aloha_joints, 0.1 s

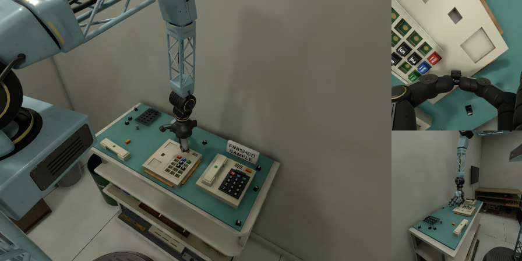R joints 16 72 3 104 11 2 -63, 619 -125 75, 5 4 -100, 80 60 6, 6, tips 0 -16 158, 30 114 166, 0 13 160, -30 115 164. Torso joints 905. Base. Camera -98 -452 896, 69 25 -68, 37 -93 3
[0.283, 1.256, 0.044, 1.818, 0.186, 0.032, -1.095, 0.04, 0.000, -0.016, 0.158, 0.030, 0.114, 0.166, 0.000, 0.013, 0.160, -0.030, 0.115, 0.164, 0.905, 0.000, 0.000, 0.000]

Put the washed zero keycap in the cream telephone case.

[0.340, 1.237, 0.067, 1.955, 0.320, -0.092, -0.937, 0.00, 0.000, -0.015, 0.157, 0.030, 0.119, 0.161, 0.000, 0.010, 0.159, -0.030, 0.116, 0.164, 0.905, 0.000, 0.000, 0.000]
